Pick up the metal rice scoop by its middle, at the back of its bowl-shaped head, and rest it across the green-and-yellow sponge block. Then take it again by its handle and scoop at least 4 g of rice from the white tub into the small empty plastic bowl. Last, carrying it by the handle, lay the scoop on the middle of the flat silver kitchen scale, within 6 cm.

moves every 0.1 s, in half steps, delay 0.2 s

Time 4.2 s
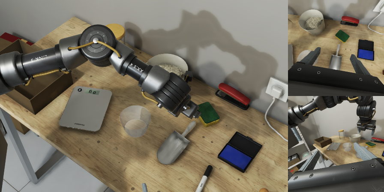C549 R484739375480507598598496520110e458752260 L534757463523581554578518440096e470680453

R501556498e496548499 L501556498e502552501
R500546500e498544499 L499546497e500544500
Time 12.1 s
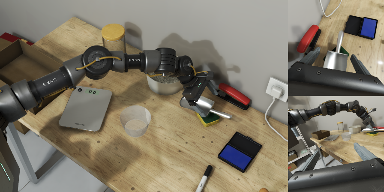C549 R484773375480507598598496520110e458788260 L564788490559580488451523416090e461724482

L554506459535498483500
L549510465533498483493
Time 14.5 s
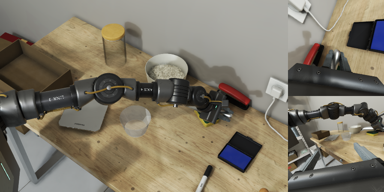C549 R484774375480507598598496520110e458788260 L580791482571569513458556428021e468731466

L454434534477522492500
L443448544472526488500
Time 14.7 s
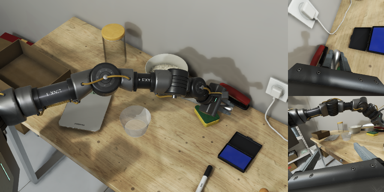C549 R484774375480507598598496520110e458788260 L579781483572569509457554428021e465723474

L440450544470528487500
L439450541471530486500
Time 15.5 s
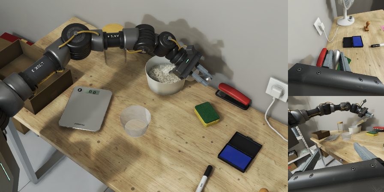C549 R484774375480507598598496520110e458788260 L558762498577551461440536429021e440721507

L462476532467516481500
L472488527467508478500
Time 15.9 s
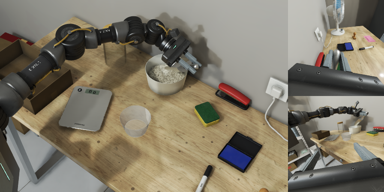C549 R484773375480507598598496520110e458788260 L548755506574533441433529431021e434728513

L490500515478500486500
hold
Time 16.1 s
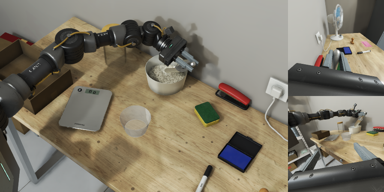C549 R484774375480507598598496520110e458788260 L546755508575520438434526429021e432735515

hold
hold
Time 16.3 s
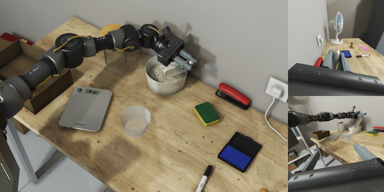C549 R484773375480507598598496520110e458788260 L545755510576511436436523427021e431740515

hold
L500500500
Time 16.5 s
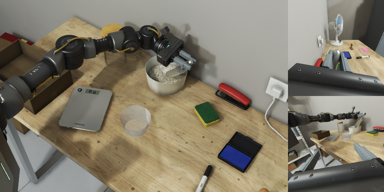C549 R484774375480507598598496520110e458788260 L545755510576509436436523427021e431741515

L498510503
L494528508
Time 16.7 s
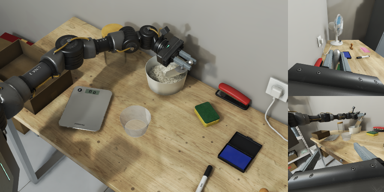C549 R484774375480507598598496520110e458788260 L545755510576509436436523427021e431741515

L491546513502500501500
L490552515
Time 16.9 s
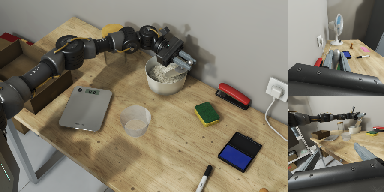C549 R484774375480507598598496520110e458788260 L544757511576509436436523427021e431743515

L490550515505500503500
L488546514508500506500
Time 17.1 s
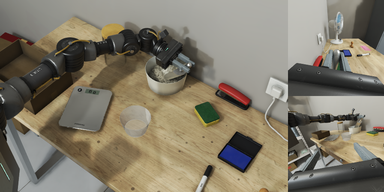C549 R484774375480507598598496520110e458788260 L544761512576510436436523427021e431744515

L490542512513500509500
L491540513517500511500
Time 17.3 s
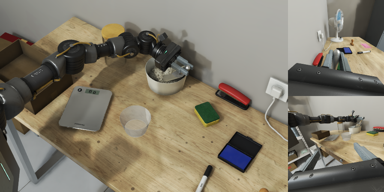C549 R484774375480507598598496520110e458788260 L543766513576513436435524428021e432747514

L495534511520498513500
L497530508520498513500
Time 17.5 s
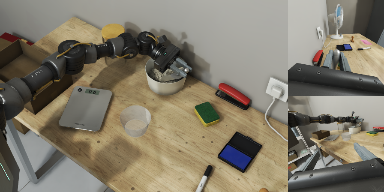C549 R484773375480507598598496520110e458788260 L542770514575519437434526429022e432746514

L501522498523500515500
L507516490527500518500
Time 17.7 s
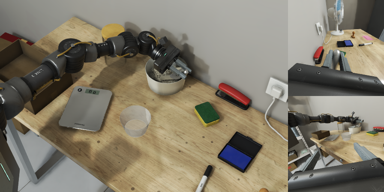C549 R484774375480507598598496520110e458788260 L542773515575524438434527430022e432745514

L509510482530500520500
L510508481530500520500
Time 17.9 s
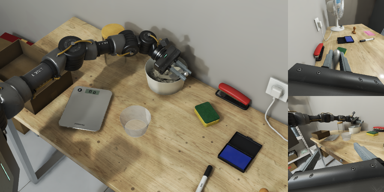C549 R484774375480507598598496520110e458788260 L542775515574532440432529432022e432742515

L510508481530500520500
L512510482530500520500
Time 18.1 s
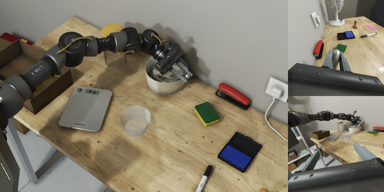C549 R484774375480507598598496520110e458788260 L543776513571543444431531435022e433737514

L511512483532500521500
L508514488532500521500
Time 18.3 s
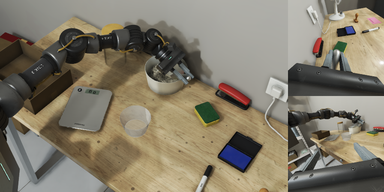C549 R484773375480507598598496520110e458788260 L544777511568552449429533438021e435731512

L506516492533500522500
L503518492533500522500e540472457
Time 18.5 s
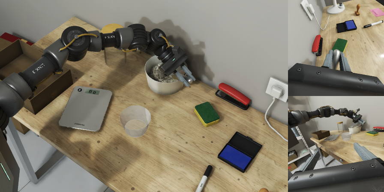C549 R484774375480507598598496520110e458788260 L545779510564562455426534442021e438726510

L503518495533500522500
L502520494533500522500
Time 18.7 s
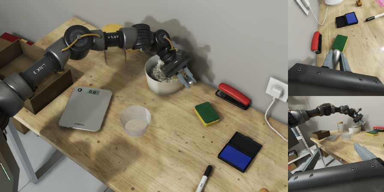C549 R484774375480507598598496520110e458788260 L546780509559571463424535446021e442722506

L502520497533500522500
L501518496533500522500e551494433
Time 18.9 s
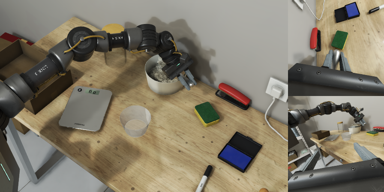C549 R484774375480507598598496520110e458788260 L546783509552581473421535451021e448719499

L501516496530500520500
L501512496523500515500
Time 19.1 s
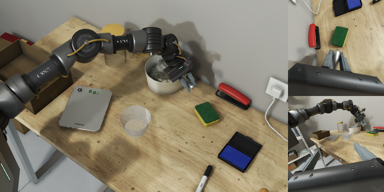C549 R484774375480507598598496520110e458788260 L546785508548585480419535454021e450718496

L501508498515500510500
hold
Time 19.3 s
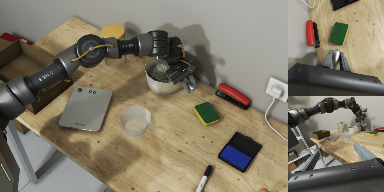C549 R484774375480507598598496520110e458788260 L546786508542590489416534457021e455718490

L498500499503500502500
hold
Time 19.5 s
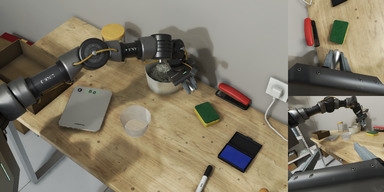C549 R484774375480507598598496520110e458788260 L546787508540591492415533458022e457718487

hold
hold
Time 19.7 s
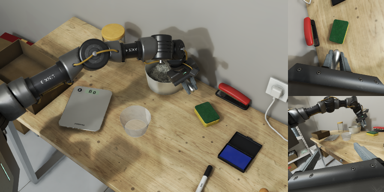C549 R484774375480507598598496520110e458788260 L546787508539592493415533459022e458718486

hold
hold
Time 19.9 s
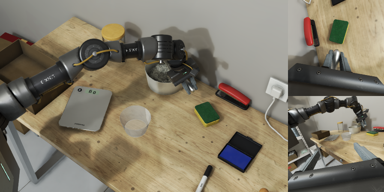C549 R484774375480507598598496520110e458788260 L546787508539592493415533459022e458718486

hold
hold
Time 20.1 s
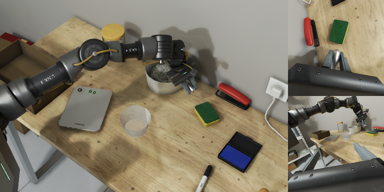C549 R484774375480507598598496520110e458788260 L546787508539592493415533459022e458718486

hold
hold
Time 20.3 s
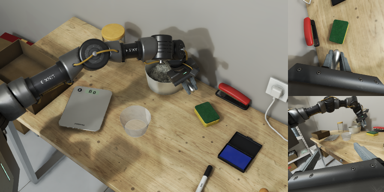C549 R484774375480507598598496520110e458788260 L546787508539592493415533459021e458718486

hold
hold
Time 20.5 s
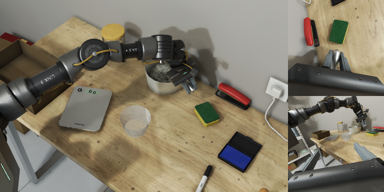C549 R484774375480507598598496520110e458788260 L546787508539592493415533459021e458718486

hold
hold
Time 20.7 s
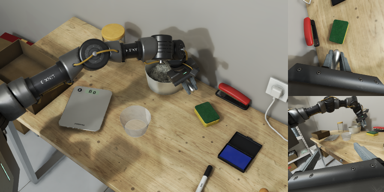C549 R484774375480507598598496520110e458788260 L546787508539592493415533459021e458718486

hold
L498500496
L492500480500496500500e492492509
L484500458502494501500e479484524
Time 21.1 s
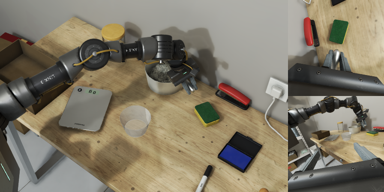C549 R484774375480507598598496520110e458788260 L546787508539592493415533459021e458718486

L475498436502492501500e470476535
L469496420502490501500
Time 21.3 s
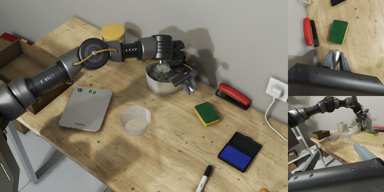C549 R484774375480507598598496520110e458788260 L546787505540592494416533457021e456717488

L467496411502490501500
L466498406501490503500
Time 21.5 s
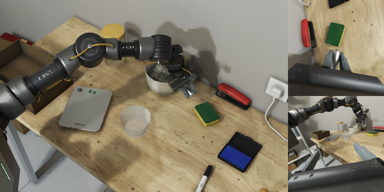C549 R484774375480507598598496520110e459788260 L544787501540592495417534456021e454716490

L468500407499490502500
L468500407499488502500
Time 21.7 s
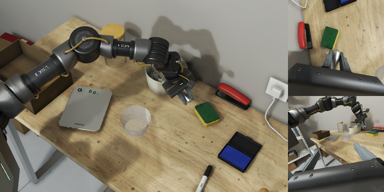C549 R484773375480507598598496520110e458788260 L540787490540592498419534452021e450712494

L465500408502488501500
L467498409502490501500
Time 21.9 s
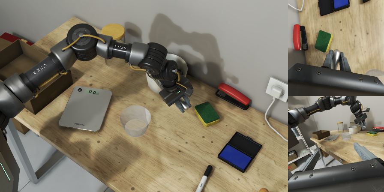C549 R484774375480507598598496520110e458788260 L537787480540592499421533449021e450711494

L467500409502490501500
L467500409501488503500
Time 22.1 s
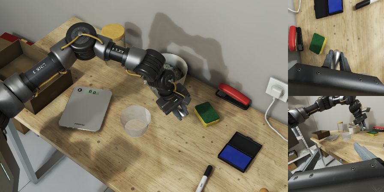C549 R484774375480507598598496520110e458788260 L534787474540592500423533446021e450710494

L469500412501488503500
L472498422501490503500
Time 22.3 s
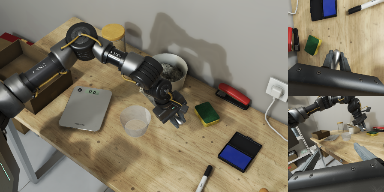C549 R484774375480507598598496520110e458788260 L531787465539592502425534444021e451709492

L477500437500494500500e516488468
L484500456500496500500e511490476
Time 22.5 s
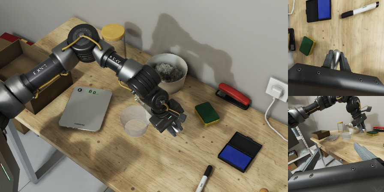C549 R484774375480507598598496520110e458788260 L528787456539592504427533440021e453708488

L491500477e504492486
hold
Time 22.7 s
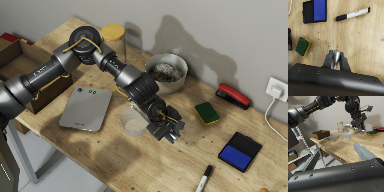C549 R484774375480507598598496520110e458788260 L526787449539592505429533438021e455707485

hold
hold
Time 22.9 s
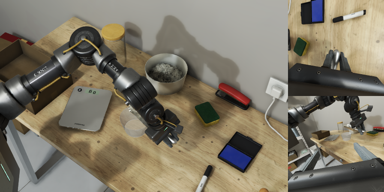C549 R484774375480507598598496520110e459788260 L524787446539592505429533438021e455706483

hold
R500498500 L498500499
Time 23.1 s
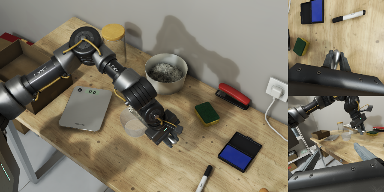C549 R484774375480507598598496520110e459788260 L524787446539592505429533438021e455706483

R500492500e500490500 Le503498499
R500486500e500484500 Le504494501
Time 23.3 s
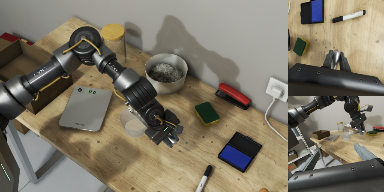C549 R484774375480507598598496520110e459788260 L524787446539592505429533438021e455706483

R500480500e498478499 Le504490501
R497478501e500478500 Le506490499
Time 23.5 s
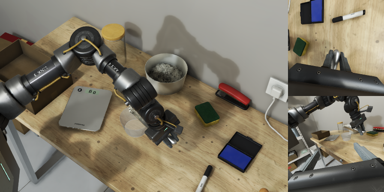C549 R484772375480507598598496520110e459786260 L524787446539592505429533438021e456706483

R498472499e500472500 L500500500e506488499
R500466500e500466500 Le507488500
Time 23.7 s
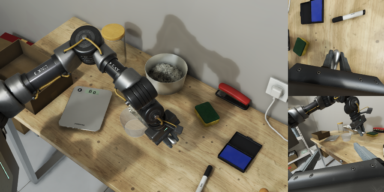C549 R484771375480507598598496520110e459785260 L524787446539592505429533438021e456706483

R500462500e500462500 Le507486500
R500460500e500460500 Le507484500
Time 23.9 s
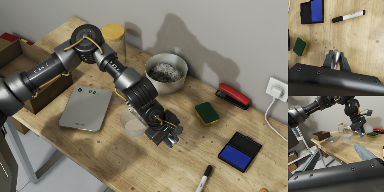C549 R484767375480507598598496520110e459781260 L524787446539592505429533438021e457704484

R498458499e500458500 Le508484498
R500454500e500456500 Le508482498
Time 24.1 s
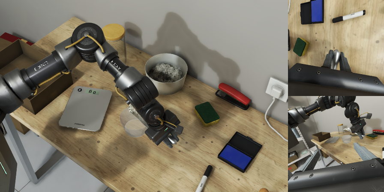C549 R484764375480507598598496520110e459779260 L525787446539592505429533438021e457703484

R500452500e500454500 Le508482498
R500452500e500454500 Le508482498
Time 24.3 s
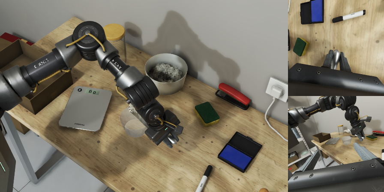C549 R484759375480507598598496520110e459775260 L525787446539592505429533438021e458702484

R498450499e500452500 Le508482498
R497452501e500452500 Le507482497
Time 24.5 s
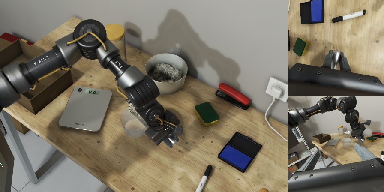C549 R484755375480507598598496520110e459770260 L525787446539592505429533438021e459700484

R499452502e500452500 Le507482497
R500456500e500454500 Le507484497
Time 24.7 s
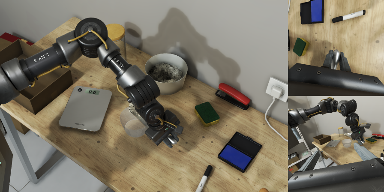C549 R484749375480507598598496520110e459763260 L524787446539592505429533438021e460697483

R500456500e498456499 Le507484497
R498462499e498458499 Le505484496
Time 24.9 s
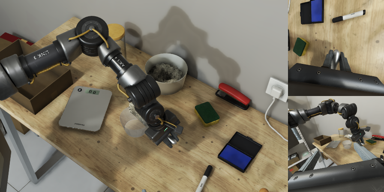C549 R484744375480507598598496520110e459759260 L524787446539592505429533438021e460696483

R498466499e498464499 Le505484496
R500470500e500468500 Le505486496
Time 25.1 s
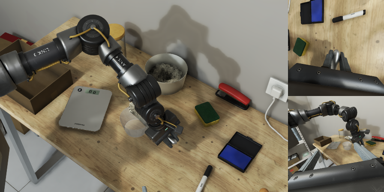C549 R484740375480507598598496520110e459754260 L524787446539592505429533438021e461694483

R500474500e500474500 L497498501e502490497
R500478500e500478500 L500496500e502492497
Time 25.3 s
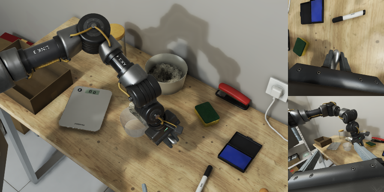C549 R484737375480507598598496520110e458751260 L524787446539592505429533438021e461693482

R500484500e500486500 Le502494497
R500488500e500490500
